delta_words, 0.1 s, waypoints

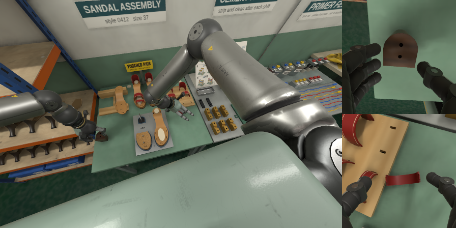R 65 632 450, 45 79 42, 62 6 -78, 76, tips 0 -48 145, 23 103 129, 0 46 147, -23 102 129. L -421 620 240, -1 100 0, 97 1 23, 50, tips 0 35 145, 23 -33 147, 0 -33 147, -23 -32 146. Base. Head -19 58. Camera 709, 0 85 53, 100 0 0

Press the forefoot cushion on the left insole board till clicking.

R right 1 down 3 ccw 1 tipright 1 close 1t500500500i500500501m500500500r500501500 L right 1 up 1 tipaway 0 open 1t500500500i500500500m500500500r500500500 B500500500 E496500
